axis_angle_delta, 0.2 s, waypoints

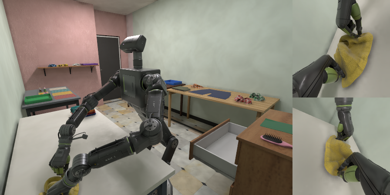R 560 112 799, 1 0 -100, 61 80 1, 0, tips 14 43 124, 16 57 126, 7 45 63, -10 42 57, -22 41 51. L 592 279 793, 10 10 -99, -73 68 -1, 0, tips 9 -56 120, 19 -41 119, 6 -49 69, -10 -41 57, -22 -41 52. Base. Camera 566 848 1370, -56 -78 -27, -81 59 -2

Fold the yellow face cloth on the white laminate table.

right position: 0.0 -0.2 -0.4; rotation: -0.85 0.50 -0.18 0.5; thumb: 0.5 3.8 -2.3; index: 0.8 -3.8 -2.3; middle: 0.0 0.0 -0.1; ring: -0.1 0.0 -0.1; little: 0.0 0.0 0.0
left position: -0.1 0.0 -0.3; rotation: 0.29 0.96 0.00 0.1; thumb: 1.1 -2.7 -1.7; index: 0.4 1.7 -1.1; middle: 0.0 0.1 -0.2; ring: -0.1 -0.2 -0.2; little: 0.0 0.0 0.0
base: 0.0 0.0 0.0
